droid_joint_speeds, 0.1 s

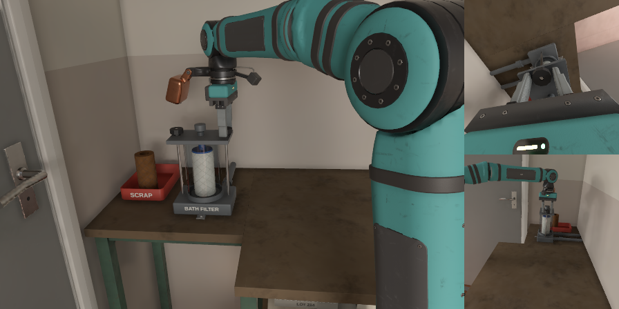R joints 8 4 88 0 87 -54, 697 -87 226, 0 0 -100, -72 69 0, 43. Camera -50 324 469, 81 -47 -35, -51 -86 -4

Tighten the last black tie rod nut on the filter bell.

[0.00, 0.00, 0.00, 0.00, 0.00, 0.00, 0.61]
